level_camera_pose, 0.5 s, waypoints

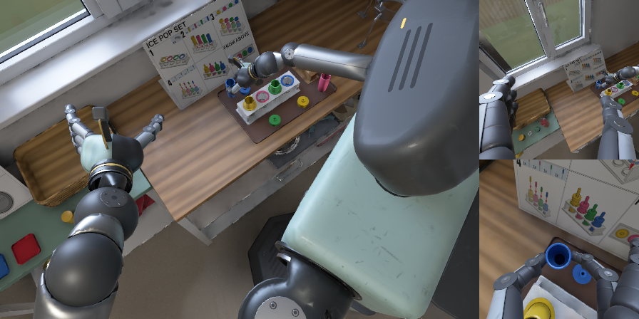R -88 1011 725, -58 78 25, 36 -3 93, 33, tips 0 -27 145, 23 101 130, 0 23 147, -23 101 131. L -256 496 280, -27 45 85, 95 28 15, 126, tips 0 76 145, 23 -74 147, 0 -74 147, -23 -74 147. Base. Camera 1902, -5 93 37, 100 6 0
R478753431442578525536497593033t500500500i500500500m500500500r500500500 L436624320473545585595528515126t500500500i500500500m500500500r500500500 B500500500

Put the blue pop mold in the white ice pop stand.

R504743439440578520528497596017t500514496i500488509m500480493r500487509
